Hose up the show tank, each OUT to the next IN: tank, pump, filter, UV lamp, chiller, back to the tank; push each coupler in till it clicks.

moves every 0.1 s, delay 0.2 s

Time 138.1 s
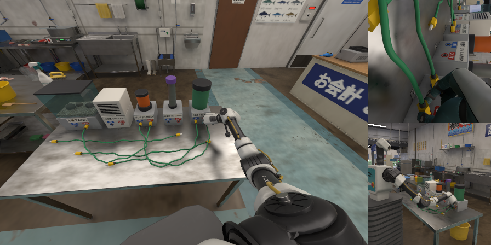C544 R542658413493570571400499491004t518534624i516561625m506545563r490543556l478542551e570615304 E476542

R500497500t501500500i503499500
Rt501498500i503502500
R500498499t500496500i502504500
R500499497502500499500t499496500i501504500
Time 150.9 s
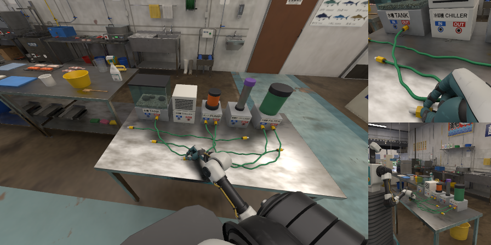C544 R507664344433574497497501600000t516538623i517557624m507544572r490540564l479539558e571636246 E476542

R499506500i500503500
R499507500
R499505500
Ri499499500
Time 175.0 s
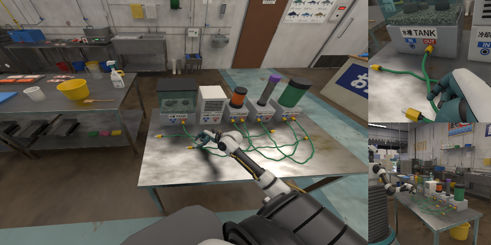C544 R520658363432573491492505600021t515521624i515572625m506543574r490540566l479539560e586626268 E476542

R490519498
R494512499t500505500i500495500
R497506499t500504500i500495500
Rt500504500i500495500
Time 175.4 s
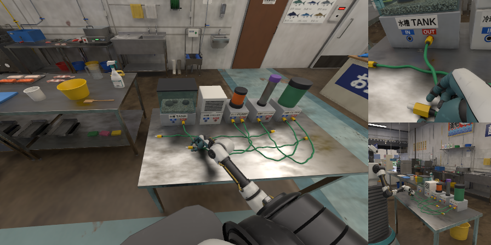C544 R516665363432573495499505600016t515525624i515569626m506543574r490540566l479539560e577632264 E476542

R498503499499500500500t500504500i500495500
Rt500504500i500499500
Rt500504500
Rt500505499i501493499
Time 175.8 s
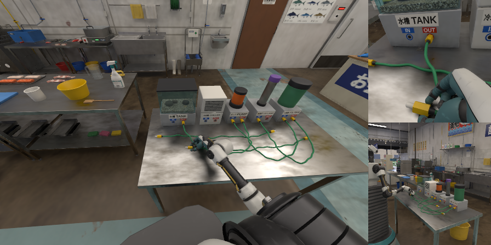C544 R515666363433574496499504600009t515529624i515564626m506543574r490540565l480539559e575633264 E476542

Rt501513496i502484495m500500498r500500498l499501499
Rt502521492i504476491m500500497r500500497l500500497
Rt502523491i504475490m500500497
Rm500500497r500500497l501501498
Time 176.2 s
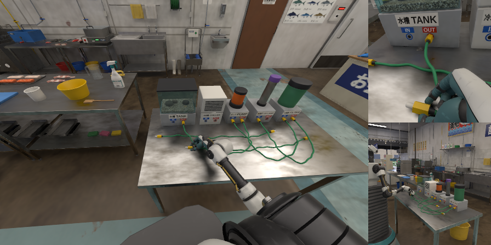C544 R515666363433574496499504600006t515531625i516562626m506543574r490540565l479539558e575633264 E476542

Ri502478491m500500497r500500497l500501498
Rm500500497l500500498
Rm500500497r500500497l500500498
hold
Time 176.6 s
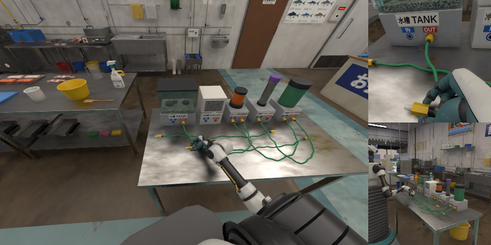C544 R515667363433574496499505600006t515530625i520558625m506544569r490541561l479540555e575633264 E476542

Rt503525491m500500497r500501497l500501498
hold
Rt502523492i498482492
Rt501514496i497490496m500500503r500499502l500500502
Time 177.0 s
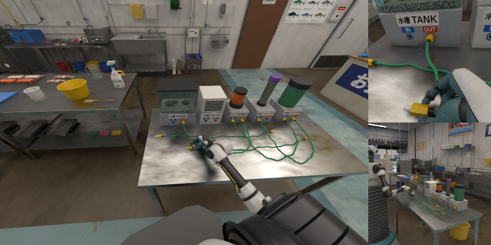C544 R515667363433574496499505600006t515530625i521557625m506544565r490542559l479541552e575633264 E476542

Rt500503499i497502500m500500506r500500504l501499505
Rt500498500i499508501r500499504l500499504
Rt500497500i498508501r500500503
Ri499507500m500500502r500500503l500500502
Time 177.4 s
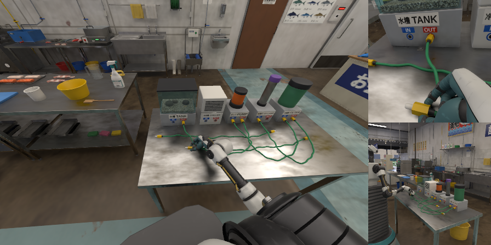C544 R515667363433574496499505600008t515529624i516562625m506543570r490541561l479540556e576633264 E476542

Ri499505500m500500502r500500504l500500503
Ri499505500m500500502r500500505l500500503
Rm500500502r499500505l500500504
R499503500i499502500m500500502r499500505l500499504
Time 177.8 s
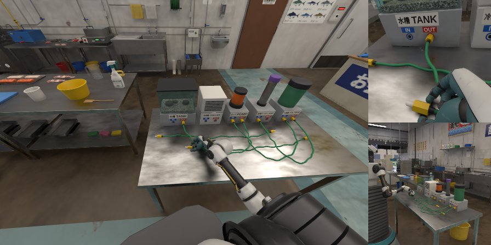C544 R515667363433574496499504600013t515527624i515568625m507544572r490540565l479539558e575633264 E476542

R499504500499500501500t500506500i500497500r500500501l500500502
Ri500496500l499500500
Ri500495500r500501499
Rt500505500i500499500
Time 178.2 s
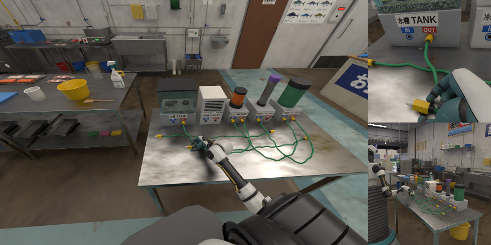C544 R515666363433574497500504600011t515530625i515568625m507543574r490540567l479539560e575633265 E476542

Rt500505500i500501500l500500501
Rt501504499i501495499
Rt501512495i502485496m500500497r500501498l500501499
Rt502520492i503477493r500500497l500500497
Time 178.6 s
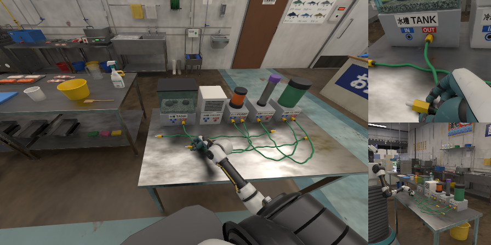C544 R515667363433574497500504600006t515534625i515567625m507544574r490540566l479539559e575633264 E476542

Rt502522491i503476492m500500497r500500497l501501498
Rm500500497r500500497l501501498
Ri504479492m500500497r500500497l501501498
Rm500500497l500500498
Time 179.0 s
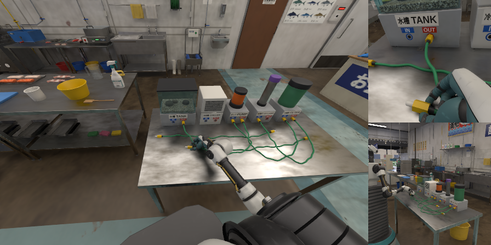C544 R515667363433574496499504600004t515534624i515563625m507544570r490540562l479540556e575633264 E476542

Rm500500497r500501497l500500498
R499501498
R495489498t502523491m500500497r500501497l500500498
R490475497500500501500
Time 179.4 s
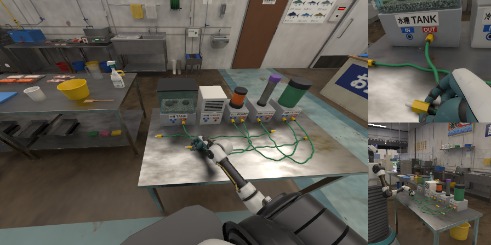C544 R515667363432574496499505600004t515533624i517562625m507544567r490541560l479540554e575633264 E476542

R485459497502502505500
R482450495502503510500t503517494i501485495m500501498r500501498l500501499
R480446494502503513500t503514496i501488497
R479447494502503513500t503516495i501486496l500501499
